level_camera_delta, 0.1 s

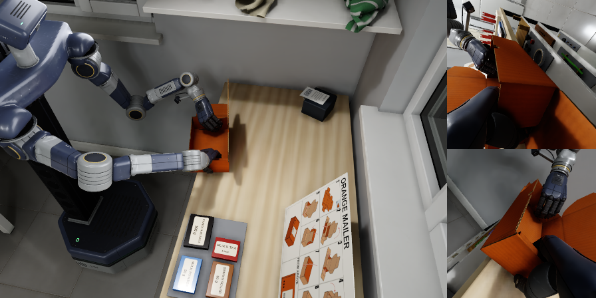R -65 1054 787, 28 96 0, 7 -2 100, 5, tips 14 39 122, 21 58 124, 4 60 124, -12 61 121, -27 65 109. L -50 1050 1015, 60 80 -5, 4 3 100, 3, tips 15 -38 124, 20 -57 125, 4 -56 124, -13 -54 121, -27 -56 109. Base. Camera 1872, -1 76 65, 100 1 0

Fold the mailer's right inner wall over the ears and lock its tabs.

R499512500500500509496t504516494i499493498m500498499r500499500l500500500 L498488502501497502510t500508500i500494500m500493500r500491500l500494500 B500500500
